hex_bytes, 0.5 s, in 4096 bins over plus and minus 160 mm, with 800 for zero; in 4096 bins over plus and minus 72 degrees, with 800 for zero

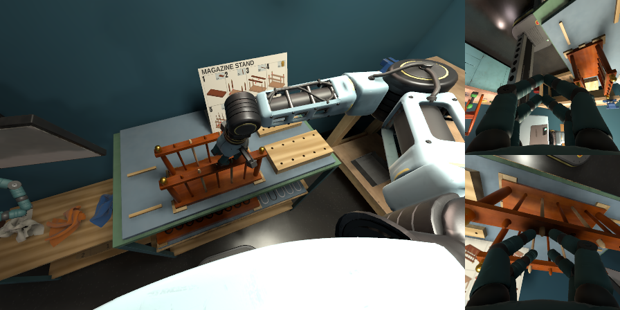R -12 459 303, -15 97 21, -81 0 -58, 18, tips 19 -17 131, 19 17 131, -19 16 131, -19 -16 131. L -448 369 104, 59 79 -14, 24 0 97, 0, tips 19 8 130, 19 -5 130, -19 -7 130, -19 6 130. Base. Head -16 57. Camera 1472, 0 84 55, 100 0 0

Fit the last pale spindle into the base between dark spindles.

77D7B459D800800800D2E8007DC8008008207FF80082F8038007D4800800800800800800800FFF800800800800800800800800800800800800800800800800800
